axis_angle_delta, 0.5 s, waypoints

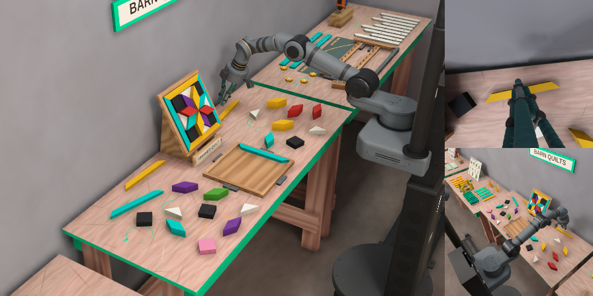R 828 7 60, 36 5 -93, 57 -80 18, 16. Base. Camera -409 2010 1377, 44 -71 -55, -85 -53 0

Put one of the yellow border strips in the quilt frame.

position: 0.6 -0.3 -1.4; rotation: 0.00 -0.54 -0.84 1.5
